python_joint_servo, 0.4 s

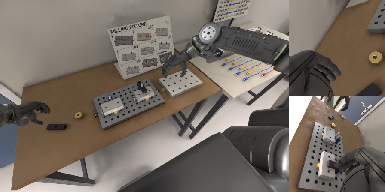R joints 118 86 -120 108 119 -61 -51, 430 -341 197, 0 0 -100, 42 91 0, 63, tips 13 2 104, 18 77 105, 3 77 105, -11 77 102, -24 79 90. L joints 102 59 -122 108 68 -35 35, 537 233 112, 0 0 -100, -90 44 0, 39, tips 12 -13 104, 18 -65 105, 3 -65 105, -11 -66 103, -23 -68 91. Torso joints 768. Base. Camera 120 -35 581, 55 -28 -79, -45 -89 0
right.servo_j([2.063, 1.504, -2.100, 1.893, 2.078, -1.073, -0.895])
right.gripper.move(0.063)
right.move_thumb(0.013, 0.002, 0.104)
right.move_index(0.018, 0.077, 0.105)
right.move_middle(0.003, 0.077, 0.105)
right.move_ring(-0.011, 0.077, 0.102)
right.move_little(-0.024, 0.079, 0.090)
left.servo_j([1.781, 1.038, -2.128, 1.876, 1.182, -0.603, 0.603])
left.gripper.move(0.039)
left.move_thumb(0.012, -0.013, 0.104)
left.move_index(0.018, -0.065, 0.105)
left.move_middle(0.003, -0.065, 0.105)
left.move_ring(-0.011, -0.066, 0.103)
left.move_little(-0.023, -0.068, 0.091)
torso.move(0.768)
base.move(0.000, 0.000, 0.000)

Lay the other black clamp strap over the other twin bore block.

right.servo_j([2.062, 1.505, -2.101, 1.894, 2.077, -1.071, -0.896])
right.move_thumb(0.012, 0.002, 0.104)
left.servo_j([1.573, 0.972, -2.126, 1.768, 0.939, -0.471, 0.766])
left.gripper.move(0.040)
left.move_thumb(0.013, -0.014, 0.104)
torso.move(0.769)
